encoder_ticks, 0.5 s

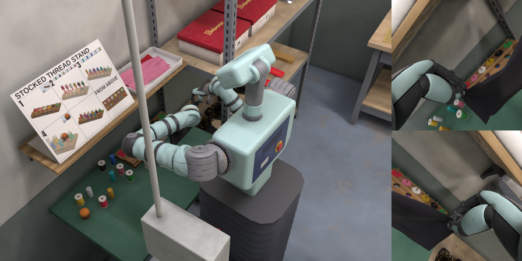R joints 9 7 1 128 43 -107 41, 433 -227 279, 18 6 -98, 98 3 18, 0, tips 13 34 103, 19 46 105, 4 47 104. L joints 74 23 -83 111 67 -118 145, 415 -28 276, 17 0 -99, -98 -4 -17, 0, tips 14 -38 103, 21 -45 105, 3 -43 103. Torso joints 400. Base. Camera -491 890 1544, 45 -54 -71, -78 -62 -2
2148,2132,2062,3509,2535,827,2510,0,13,34,103,19,46,105,4,47,104,2885,2313,1101,3311,2805,703,3698,0,14,-38,103,21,-45,105,3,-43,103,400,0,0,2048

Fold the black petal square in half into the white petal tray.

2272,2208,2068,3495,2621,759,2627,0,15,52,95,17,32,99,4,42,102,2955,2343,1162,3302,2846,693,3649,0,15,-54,95,17,-31,99,4,-40,102,400,0,0,2048
